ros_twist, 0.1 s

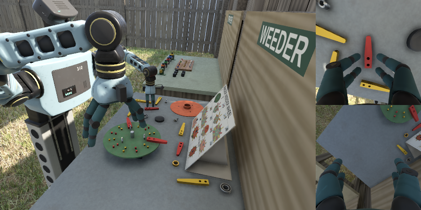R 539 -276 359, 0 0 -100, 50 87 0, 112, tips 19 -66 131, 19 66 131, -19 66 131, -19 -66 131. L 294 430 49, 0 0 -100, 50 -87 0, 34, tips 19 25 131, 19 -25 131, -19 -25 131, -19 25 131. Base. Camera 775 -583 619, -34 82 -46, 92 40 3

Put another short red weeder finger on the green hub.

right_twist: {linear: {x: 0.000, y: 0.000, z: 0.000}, angular: {x: 0.00, y: 0.00, z: 0.00}}
right_gripper: {position: 0.112}
right_thumb: {thumb_x: 0.000, thumb_y: 0.000, thumb_z: 0.000}
right_index: {index_x: 0.000, index_y: 0.000, index_z: 0.000}
right_middle: {middle_x: 0.000, middle_y: 0.000, middle_z: 0.000}
right_ring: {ring_x: 0.000, ring_y: 0.000, ring_z: 0.000}
left_twist: {linear: {x: 0.001, y: 0.002, z: -0.079}, angular: {x: 0.00, y: 0.00, z: 0.00}}
left_gripper: {position: 0.034}
left_thumb: {thumb_x: 0.000, thumb_y: 0.000, thumb_z: 0.000}
left_index: {index_x: 0.000, index_y: 0.000, index_z: 0.000}
left_middle: {middle_x: 0.000, middle_y: 0.000, middle_z: 0.000}
left_ring: {ring_x: 0.000, ring_y: 0.000, ring_z: 0.000}
cmd_vel: {linear: {x: 0.000, y: 0.000}, angular: {z: 0.00}}
